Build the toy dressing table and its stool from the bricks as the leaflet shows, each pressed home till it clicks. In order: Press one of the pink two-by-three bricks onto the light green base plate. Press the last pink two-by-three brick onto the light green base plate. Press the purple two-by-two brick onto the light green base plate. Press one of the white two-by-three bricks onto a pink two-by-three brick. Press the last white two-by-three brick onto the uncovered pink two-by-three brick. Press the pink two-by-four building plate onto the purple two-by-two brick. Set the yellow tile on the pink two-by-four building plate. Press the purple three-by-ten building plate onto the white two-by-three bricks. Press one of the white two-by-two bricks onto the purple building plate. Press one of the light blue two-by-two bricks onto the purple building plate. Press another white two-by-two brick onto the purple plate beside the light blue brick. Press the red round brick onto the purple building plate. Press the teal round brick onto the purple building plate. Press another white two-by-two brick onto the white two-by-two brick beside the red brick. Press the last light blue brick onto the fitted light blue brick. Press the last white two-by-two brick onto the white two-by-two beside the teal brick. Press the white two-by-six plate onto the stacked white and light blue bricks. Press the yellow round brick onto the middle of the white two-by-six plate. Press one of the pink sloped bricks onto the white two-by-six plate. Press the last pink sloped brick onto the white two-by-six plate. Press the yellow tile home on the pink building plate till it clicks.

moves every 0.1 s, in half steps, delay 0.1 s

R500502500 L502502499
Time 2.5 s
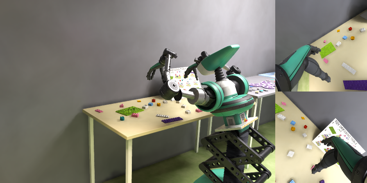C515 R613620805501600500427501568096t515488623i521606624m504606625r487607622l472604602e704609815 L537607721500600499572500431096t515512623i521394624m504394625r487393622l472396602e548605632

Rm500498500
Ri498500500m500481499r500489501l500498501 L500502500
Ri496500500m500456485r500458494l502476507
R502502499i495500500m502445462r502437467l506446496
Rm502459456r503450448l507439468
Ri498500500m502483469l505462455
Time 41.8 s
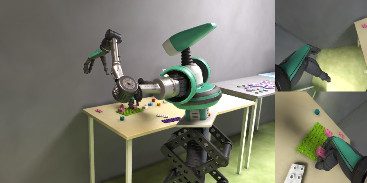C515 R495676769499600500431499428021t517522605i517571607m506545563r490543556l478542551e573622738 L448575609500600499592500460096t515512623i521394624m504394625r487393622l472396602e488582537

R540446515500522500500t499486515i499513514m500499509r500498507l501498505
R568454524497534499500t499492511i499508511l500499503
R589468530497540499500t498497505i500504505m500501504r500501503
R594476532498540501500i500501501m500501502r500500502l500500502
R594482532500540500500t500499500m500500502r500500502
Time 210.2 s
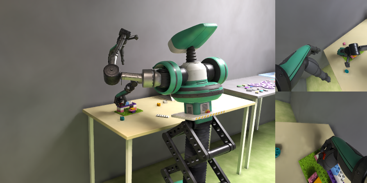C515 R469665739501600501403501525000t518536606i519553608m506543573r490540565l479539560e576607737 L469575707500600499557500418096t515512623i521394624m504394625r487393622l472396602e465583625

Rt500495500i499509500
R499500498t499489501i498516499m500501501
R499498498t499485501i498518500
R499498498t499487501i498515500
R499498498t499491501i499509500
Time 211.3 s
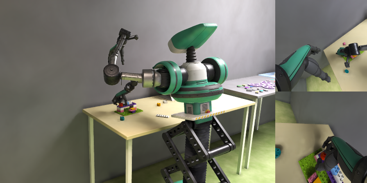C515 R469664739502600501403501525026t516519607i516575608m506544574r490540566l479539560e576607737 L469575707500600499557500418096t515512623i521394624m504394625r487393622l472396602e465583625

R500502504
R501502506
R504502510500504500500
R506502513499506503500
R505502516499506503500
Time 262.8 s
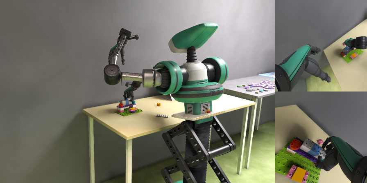C515 R485661762501600502433499574016t517525606i518568607m507545563r490543556l478542551e585621737 L469575707500600500557500418096t515512623i521394624m504394625r487393622l472396602e465583624

R501518502
R501506502
R501504502
hold
hold
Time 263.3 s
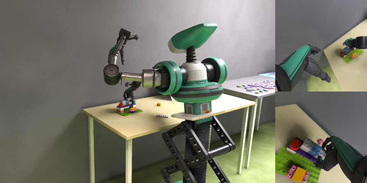C515 R484661762502600502433500574016t517525607i519567607m507545563r490543556l478542551e585622737 L469575707500600499557499418096t515512623i521394624m504394625r487393622l472396602e465583625

Rt500509496i500490496
R500504500t500503499i500496499
R500502500t500499500i501500500
R501500502t500498500i501501500
R500498500t500497500i500502500
R500492500t500497500i500503500
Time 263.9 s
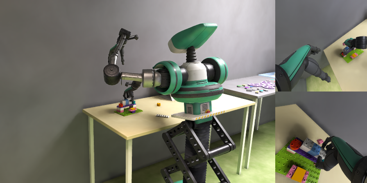C515 R485661762502600501433501574018t517524607i519568608m507545563r490543556l478542551e585621737 L469575707500600499557500418096t515512623i521394624m504394625r487393622l472396602e465583625

R500476500t499495500i499506500m500500502r500499502l500499501
R503462501500498500500t499497500i498505500m500499505r500497503
R511458498500486500500i498504500m500500506r500498506l501498505
R521460496500474500500m500500506l501499503
R537468496500466500500m500500506r500500503l501499506
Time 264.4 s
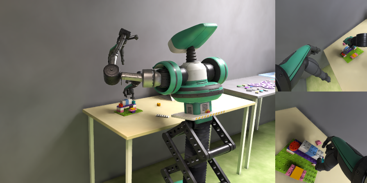C515 R485654762502600502431500572026t516519607i517574608m507544568r490540559l478541553e586620739 L469575707500600499557500418096t515512623i521394624m504394625r487393622l472396602e465583625

R549476496498462501500r500500502e559504539
R557484493498460501500m500499503r500500502l500499504e568506538
R560488494500460500500r500500502l500500502
R560492494500460500500r500500502l500500501
R560494494498458501500r500500502
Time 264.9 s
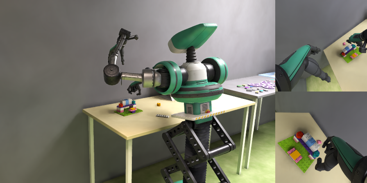C515 R497648761501600502411500546026t516519607i517575608m507543574r490540564l479539559e601622747 L469575707500600499557500418096t515512623i521394624m504394625r487393622l472396602e465583625

R560498491498458501500
R559500490498460501500
R559504485497460499500
R559504485499460498500
R557508482500460500500
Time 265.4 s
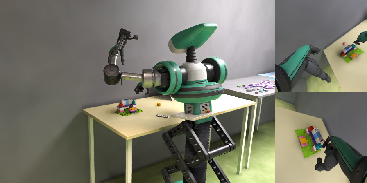C515 R512647758499600502401499512025t516519607i517575608m507543574r490540566l479539559e617624751 L469575707500600499557500418096t515512623i521394624m504394625r487393622l472396602e465583625

R555510478498460501500
R553516472497458499500
R550516470499458498500
R547520466499460498500
R545522466497460499500
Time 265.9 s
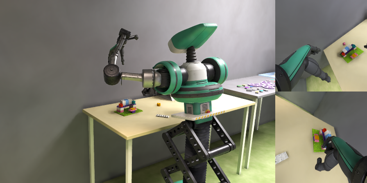C515 R525648753499600501402499480025t516519607i517575608m507543574r490540566l479539559e629626752 L469575707500600499557500418096t515512623i521394624m504394625r487393622l472396602e465583625

R543524462497460499500
R537526461498460501500
R535528458500460500500
R532528457499458498500
R532530457499458498500
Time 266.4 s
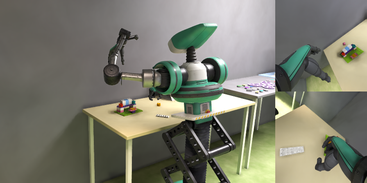C515 R536654743498600500417498445025t516519607i517575608m507543574r490540566l479539559e636627750 L469575707500600499557500418096t515512623i521394624m504394625r487393622l472396602e465583625

R531532458497460499500
R533532459497460499500
R532532460499460498500
R530536461500460500500
R525538461499460498500
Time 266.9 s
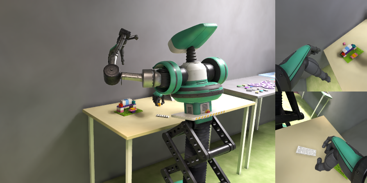C515 R544661732498600499442498419025t516519607i517575608m507543574r490540566l479539559e638629748 L469575707500600499557500418096t515512623i521394624m504394625r487393622l472396602e465583625

R522538470497464499500
R517536478499470498500e492500502
R511536487500482500500
R504532495500490500500
R500524500
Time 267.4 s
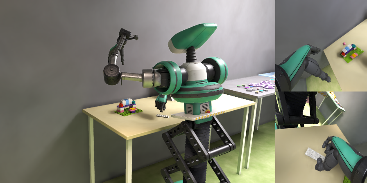C515 R550670725499600498466498406025t516519607i517575608m507543574r490540566l479539559e637631747 L469575707500600499557500418096t515512623i521394624m504394625r487393622l472396602e465583625

R498512501
R500506500
hold
hold
hold
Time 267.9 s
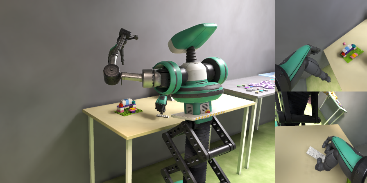C515 R550673725499600497468497405025t516519607i517575608m507543574r490540566l479539559e637632747 L469575707500600499557500418096t515512623i521394624m504394625r487393622l472396602e465583625

R501514502
R503528505
R503534505
R502532503
R501524502
R500516500
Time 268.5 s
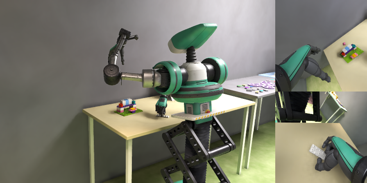C515 R550679726499600497468497405025t516519607i517575608m507543574r490540566l479539559e637633746 L469575707500600499557500418096t515512623i521394624m504394625r487393622l472396602e465583625

R500508500
hold
hold
R502508499t500504500i500495500
hold
Ri500495500
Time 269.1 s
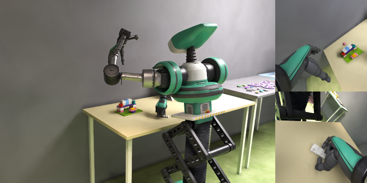C515 R550680726499600498468497405023t516520606i517573607m507543574r490540566l479539559e637634745 L469575707500600499557500418096t515512623i521394624m504394625r487393622l472396602e465583625

R500508500i501495500
hold
Rt501502501i501496501
Rt501504501i500496501
Rt500500501i499500500
Rt500504499i500496498m500500499r500500499l500500499
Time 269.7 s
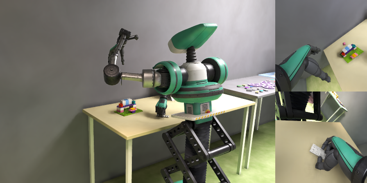C515 R550680726499600497468497405017t517523606i518566608m507543574r490540566l479539559e637634745 L469575707500600499557500418096t515512623i521394624m504394625r487393622l472396602e465583625

Rt501509497i502492496m500500497r500500497l500500497
Rt501511497i502489495l501500497
R501508497i502488495m500500497r500500497
Rt501512496i502486494m500500497r500500497l501501498
Rm500500497l500500498
Rm500500497r499500497l500500498
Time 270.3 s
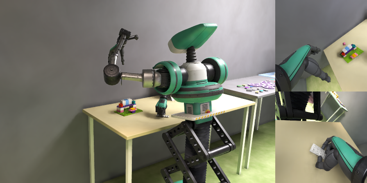C515 R550680727499600498468498405016t517525606i517567608m507543570r491540562l479540556e637634745 L469575707500600499557500418096t515512623i521394624m504394625r487393622l472396602e465583625

R501504497t501512496m500500497r499500497l500500498
R501498497
R501490497500504500500m500500497r500501498l500501498
R500482500500508500500
R497474502500514500500
